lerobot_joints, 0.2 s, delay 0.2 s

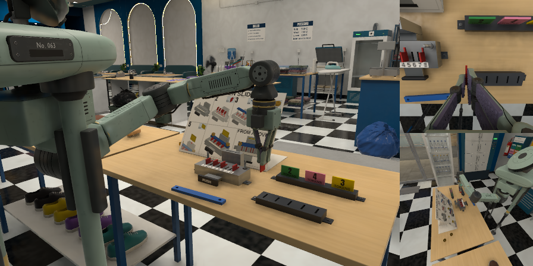R joints 17 105 77 88 75 102 -84, 468 -477 114, 0 -1 -100, -41 -91 1, 3. Torso joints 573. Base. Camera -380 -508 415, 94 24 -26, 24 -97 -3
{"j1.pos": 16.8, "j2.pos": 105.3, "j3.pos": 77.4, "j4.pos": 88.4, "j5.pos": 75.0, "j6.pos": 102.2, "j7.pos": -84.1, "grip.pos": 2, "t1.pos": 572.5, "forward.pos": 0.0, "left.pos": 0.0, "turn_left.pos": 0.0}

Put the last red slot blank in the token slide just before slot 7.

{"j1.pos": 2.3, "j2.pos": 106.3, "j3.pos": 76.8, "j4.pos": 95.7, "j5.pos": 72.1, "j6.pos": 101.0, "j7.pos": -77.2, "grip.pos": 0, "t1.pos": 573.1, "forward.pos": 0.0, "left.pos": 0.0, "turn_left.pos": 0.0}
